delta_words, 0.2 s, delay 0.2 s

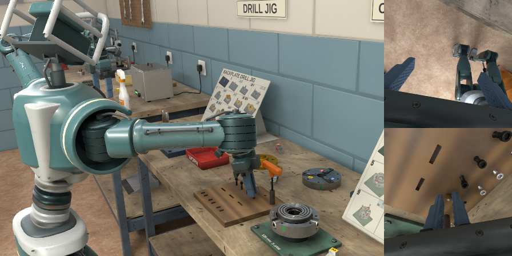R 142 588 1148, 19 98 -7, 37 0 93, 16. L -351 317 1492, 0 100 0, 56 0 -83, 110. Base. Camera 628, -2 31 95, 100 7 0

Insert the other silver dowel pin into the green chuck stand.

R down 5 tipaway 0 L right 0 B500500500
